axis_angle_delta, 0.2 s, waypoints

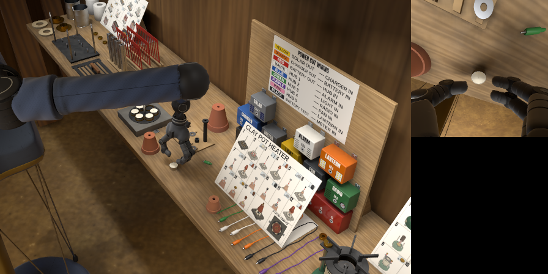R 671 -225 52, -19 -7 -98, 32 -95 0, 44, tips 0 -34 158, 15 33 160, -15 33 160. Base. Camera -130 -1568 1439, 45 63 -63, 82 -57 1

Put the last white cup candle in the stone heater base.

position: -0.2 -0.2 -0.1; rotation: -0.52 0.86 -0.01 0.2; gripper: 4.5; thumb: 0.0 0.0 0.0; index: 0.0 0.1 0.0; middle: 0.0 0.1 0.1
base: 0.0 0.0 0.0
